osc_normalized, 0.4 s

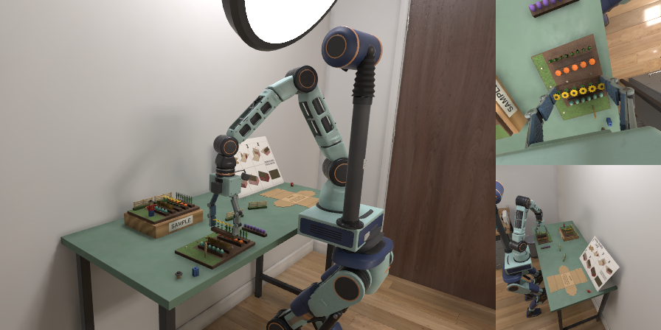R 270 371 83, 0 0 -100, -100 3 0, 99. Base. Camera -480 1224 554, 59 -77 -22, -79 -62 3

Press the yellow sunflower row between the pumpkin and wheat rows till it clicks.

[-0.008, -0.012, -0.144, -0.001, -0.001, 0.077, -0.29, 0.000, 0.000, 0.000]
